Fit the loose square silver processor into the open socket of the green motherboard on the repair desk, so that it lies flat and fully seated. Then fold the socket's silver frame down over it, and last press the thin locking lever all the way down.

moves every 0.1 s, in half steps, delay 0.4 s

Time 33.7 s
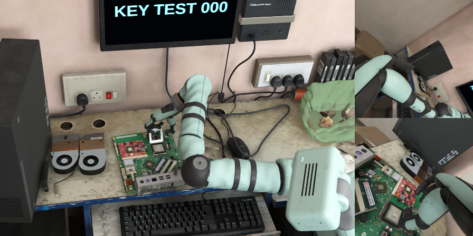C543 R507789545491599491401490490020t514517590i514562591m505536562e535764485 L551749391483483597596475513081t513510603i518411604m503411605e622784300

Rt503502501i500503501m500500501
Rt522513503i500515506m500499513
Rt538530497i501538503m498524538
Rt539546485i504546494m498568537
Rt520553473i508541484m499586512
Rt497546472i508522486m501566489
Rt487528482i505509492
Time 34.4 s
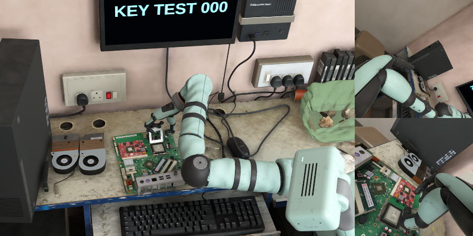C543 R507789545491599491401490490019t527523593i513572596m505535570e535764485 L551749391483483597596475513081t513510603i518411604m503411605e622784300

Rt488512493i501499501m500507494
Rt495496505i495481516m499485509
Rt495483510i492454525m499444513
Rt488471511i493432519m501420486
Rt478463503i497443507m502434464
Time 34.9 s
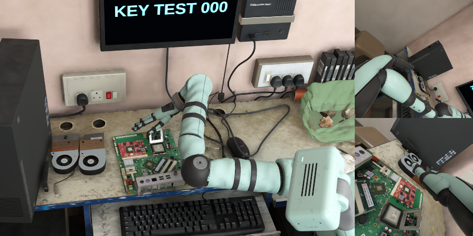C543 R507789545491599491401490490024t551585563i522619582m504623591e535764485 L551749391483483597596475513081t513510603i518411604m503411605e622784300

Rt476466497i500467499m502468463
Rt483478495i501488498
Rt490489496i500496499
Rt496496498i500499500m500500495
R502496504496506502500t497498498i501495499
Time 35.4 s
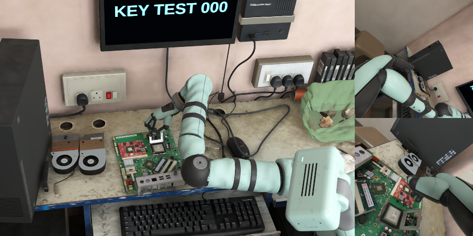C543 R507789545491599491401490490000t533555573i513550607m504540576e535764485 L551749391483483597596475513081t513510603i518411604m503411605e622784300

R502496513492514506500
R505494525488524514500t499499499
R507494535483536520500
R506494539479542521500
R504494541477544523500
